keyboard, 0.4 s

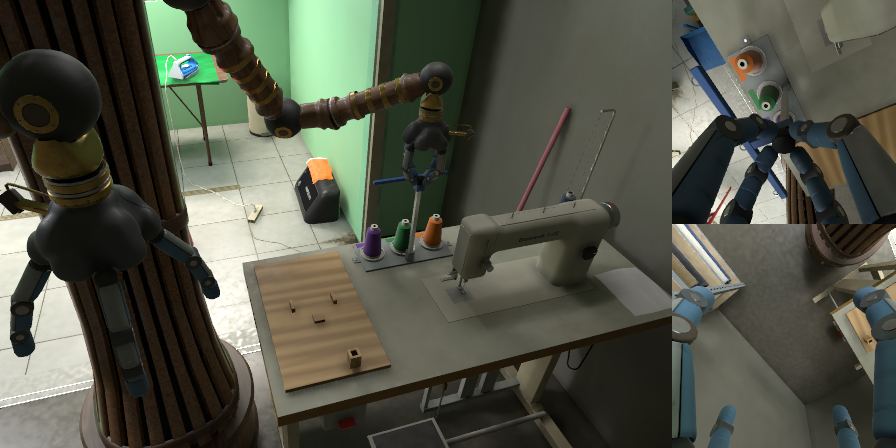R -253 457 418, 0 100 0, 90 0 45, 195, tips 0 -110 179, 109 0 179, 0 109 179, -109 0 179. L 259 701 1177, 0 100 0, 60 0 -80, 26, tips 0 22 178, 23 0 179, 0 -24 179, -25 0 178. Base. Camera 1010, 2 60 80, 100 -3 0

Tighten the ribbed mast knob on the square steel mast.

L> e17 x17 thumb 0 -1 1 index -4 0 0 middle 0 3 -1 ring 4 0 0
